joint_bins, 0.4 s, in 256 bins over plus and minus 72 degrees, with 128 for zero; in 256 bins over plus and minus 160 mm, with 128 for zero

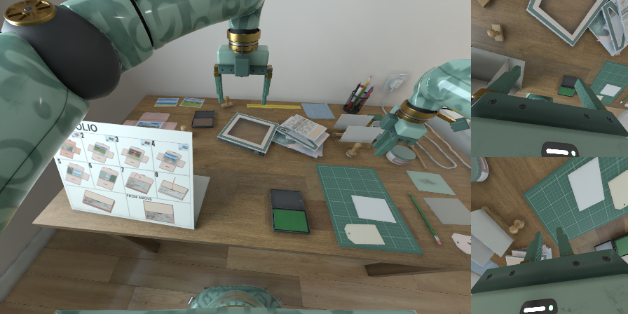R joints 88 66 -71 85 123 -118 -9, 529 -457 150, -1 -1 -100, -92 39 1, 28. L joints 119 -4 -94 48 147 -120 -92, 592 -19 285, 0 -1 -100, -9 -100 1, 108. Torso joints 236. Base. Head 0 50. Camera 188 0 515, 64 0 -77, 0 -100 0

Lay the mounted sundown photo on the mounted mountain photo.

128 128 128 128 128 128 128 64 128 128 128 128 128 128 128 251 128 135 50 140 128 128
